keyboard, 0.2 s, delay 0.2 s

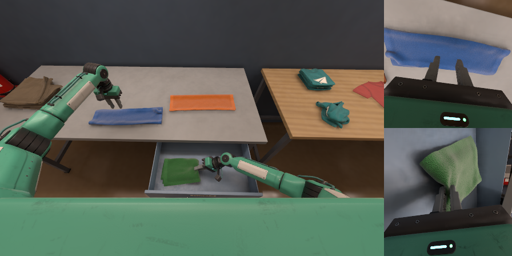R 31 846 301, -79 62 -2, -62 -79 2, 9. L -419 579 562, 0 100 0, -100 0 0, 34. Base. Head 0 54. Camera 1537, 0 81 58, 100 0 0

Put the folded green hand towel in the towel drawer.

R> f2 z17
